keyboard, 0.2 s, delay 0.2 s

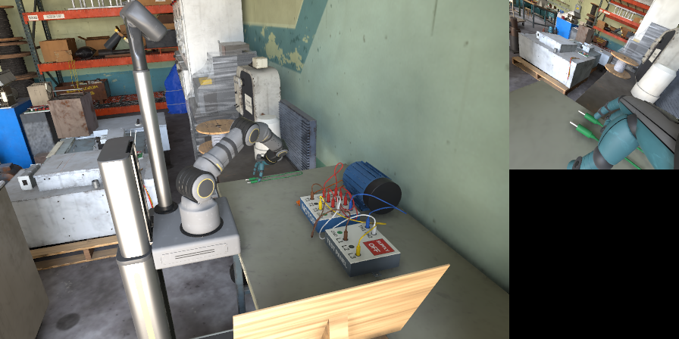R -30 719 1525, -36 93 -10, -28 0 96, 48, tips 13 -2 104, 13 81 104, 5 36 62. Base. Camera 764, -2 41 91, 100 6 0

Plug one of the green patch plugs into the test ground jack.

> d1 f12 w1 x1
